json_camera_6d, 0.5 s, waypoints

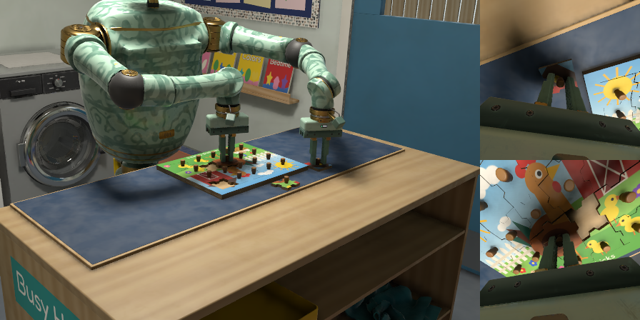R -38 -9 1569, -3 94 34, -94 9 -32, 12. L 224 -1 1593, -3 94 33, -98 4 -20, 21. Base. Camera 560, 3 -94 -34
{"right": {"position": [-0.038, -0.009, 1.569], "rotation": [0.332, 0.330, -0.884, -0.943, 0.088, -0.322], "gripper": 0.012}, "left": {"position": [0.224, -0.001, 1.593], "rotation": [0.198, 0.329, -0.923, -0.980, 0.041, -0.195], "gripper": 0.021}, "base": [0.000, 0.000, 0.000]}

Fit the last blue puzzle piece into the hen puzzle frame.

{"right": {"position": [-0.038, -0.006, 1.570], "rotation": [0.332, 0.330, -0.884, -0.943, 0.089, -0.322], "gripper": 0.029}, "left": {"position": [0.224, 0.000, 1.593], "rotation": [0.207, 0.325, -0.923, -0.978, 0.048, -0.203], "gripper": 0.000}, "base": [0.000, 0.000, 0.000]}
